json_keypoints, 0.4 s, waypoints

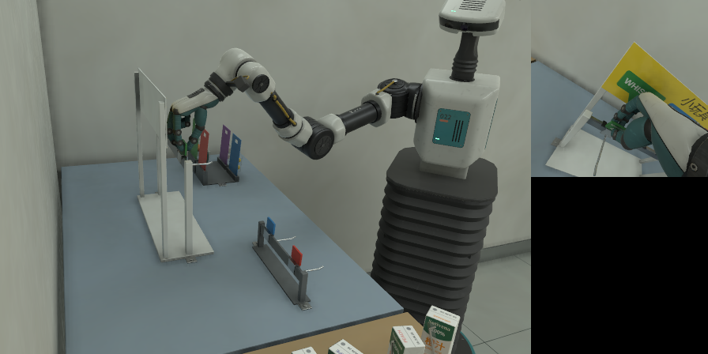R 630 -554 262, 14 -9 -99, 69 -71 16, 4, tips 15 36 124, 24 54 126, 6 56 125, -10 43 56, -22 42 51. Base. Camera 1495 33 606, -85 -37 -37, -42 91 6
{"arm": {"points": [613.8, -543.4, 380.2, 621.8, -545.3, 259.9, 638.3, -562.1, 263.6], "thumb": [15.0, 36.2, 124.3], "index": [24.4, 54.4, 126.2], "middle": [6.4, 55.5, 125.2], "ring": [-10.3, 42.8, 56.1], "little": [-22.1, 41.5, 50.8]}, "base": [0.0, 0.0, 0.000]}

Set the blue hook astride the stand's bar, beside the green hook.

{"arm": {"points": [613.5, -543.3, 380.1, 616.1, -539.5, 258.5, 643.4, -567.5, 264.7], "thumb": [15.1, 29.7, 124.3], "index": [23.4, 65.4, 125.2], "middle": [6.4, 64.5, 125.2], "ring": [-10.2, 41.5, 60.7], "little": [-20.9, 39.1, 57.6]}}
